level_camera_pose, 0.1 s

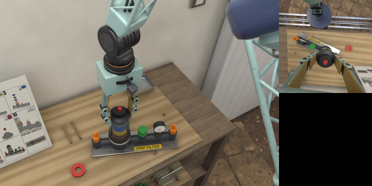R -31 768 597, 0 100 0, -90 0 -44, 73. Base. Camera 1805, 4 73 68, 100 -5 0
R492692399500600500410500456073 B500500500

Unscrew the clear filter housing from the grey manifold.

R492692399500600500419500441088
